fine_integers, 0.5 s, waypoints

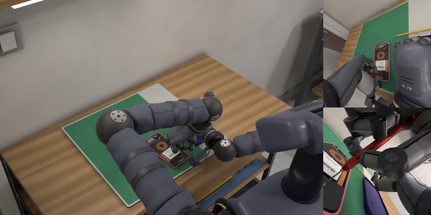R 608 -21 835, 77 -5 -64, 62 31 72, 0, tips 35 65 102, 21 42 64, 5 40 64, -10 38 59, -22 38 55. L 477 53 846, -13 -10 -99, -58 -80 16, 0, tips 18 -36 106, 19 -57 108, 7 -45 63, -10 -43 56, -22 -42 51. Base. Camera -283 470 1796, 69 -31 -66, -39 -92 2
60839,-2120,83514,13964,18729,6041,0,3480,6517,10189,2068,4173,6394,536,4004,6423,-986,3797,5900,-2212,3779,5485,47716,5259,84631,28530,-9257,-1321,0,1799,-3642,10633,1914,-5694,10788,684,-4477,6322,-991,-4285,5640,-2163,-4153,5129,0,0,0

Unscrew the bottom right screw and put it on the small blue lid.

60866,-2131,83532,13962,18728,6043,0,3431,6546,10167,2059,4167,6455,538,3973,6426,-988,3801,5892,-2180,3737,5499,47639,5053,84610,29522,-4648,-956,0,1971,-4248,10331,1926,-5295,10589,597,-4456,6335,-1003,-4293,5654,-2131,-4157,5136,1,-2,-9
